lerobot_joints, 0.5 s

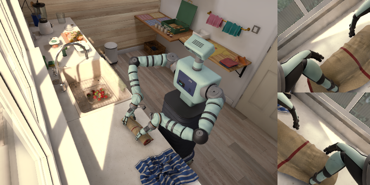R joints 85 45 -104 101 51 -51 117, 509 -72 942, -2 19 -98, 99 10 0, 81, tips 13 -9 104, 17 87 105, 3 87 106. L joints 64 44 -77 106 54 -80 119, 494 78 943, 2 -19 -98, -100 -10 0, 81, tips 13 9 104, 18 -87 105, 3 -88 105. Torso joints 338. Base. Camera 966 700 2063, -41 -62 -67, -86 51 6
{"right_j1.pos": 85.4, "right_j2.pos": 44.8, "right_j3.pos": -103.9, "right_j4.pos": 101.2, "right_j5.pos": 51.4, "right_j6.pos": -50.7, "right_j7.pos": 116.6, "right_grip.pos": 100, "right_thumb_x.pos": 12.5, "right_thumb_y.pos": -8.7, "right_thumb_z.pos": 103.5, "right_index_x.pos": 17.5, "right_index_y.pos": 87.3, "right_index_z.pos": 104.8, "right_middle_x.pos": 3.3, "right_middle_y.pos": 87.4, "right_middle_z.pos": 105.5, "left_j1.pos": 63.9, "left_j2.pos": 44.0, "left_j3.pos": -76.8, "left_j4.pos": 105.9, "left_j5.pos": 54.3, "left_j6.pos": -79.6, "left_j7.pos": 118.7, "left_grip.pos": 100, "left_thumb_x.pos": 12.7, "left_thumb_y.pos": 8.7, "left_thumb_z.pos": 103.7, "left_index_x.pos": 18.1, "left_index_y.pos": -87.3, "left_index_z.pos": 104.6, "left_middle_x.pos": 3.3, "left_middle_y.pos": -87.6, "left_middle_z.pos": 105.3, "t1.pos": 337.8, "forward.pos": 0.0, "left.pos": 0.0, "turn_left.pos": 0.0}

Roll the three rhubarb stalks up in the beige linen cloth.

{"right_j1.pos": 83.1, "right_j2.pos": 43.6, "right_j3.pos": -103.6, "right_j4.pos": 99.5, "right_j5.pos": 49.0, "right_j6.pos": -50.2, "right_j7.pos": 117.0, "right_grip.pos": 100, "right_thumb_x.pos": 12.5, "right_thumb_y.pos": -9.0, "right_thumb_z.pos": 103.5, "right_index_x.pos": 17.4, "right_index_y.pos": 87.4, "right_index_z.pos": 104.8, "right_middle_x.pos": 3.4, "right_middle_y.pos": 87.6, "right_middle_z.pos": 105.5, "left_j1.pos": 62.2, "left_j2.pos": 43.1, "left_j3.pos": -77.3, "left_j4.pos": 104.2, "left_j5.pos": 51.8, "left_j6.pos": -78.0, "left_j7.pos": 118.4, "left_grip.pos": 100, "left_thumb_x.pos": 12.8, "left_thumb_y.pos": 9.0, "left_thumb_z.pos": 103.7, "left_index_x.pos": 18.1, "left_index_y.pos": -87.5, "left_index_z.pos": 104.5, "left_middle_x.pos": 3.4, "left_middle_y.pos": -87.5, "left_middle_z.pos": 105.2, "t1.pos": 337.9, "forward.pos": 0.0, "left.pos": -0.1, "turn_left.pos": 0.0}
